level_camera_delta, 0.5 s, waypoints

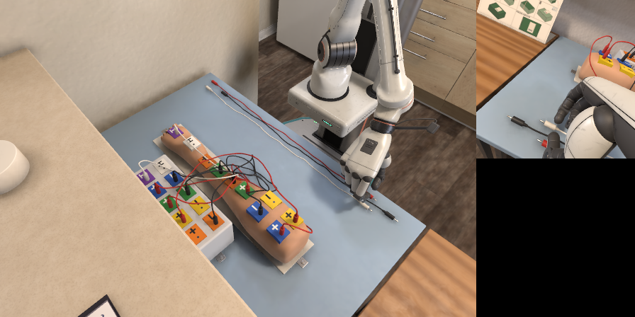R 362 820 504, 19 97 -17, -73 3 -68, 8, tips 24 46 154, 25 88 157, 9 62 106, -14 58 94, -30 56 84. Base. Camera 860, -3 79 62, 100 3 0

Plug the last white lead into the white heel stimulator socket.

R482533477502501500500t499500500i500500500m500500500r500500500l500500500 B500500500
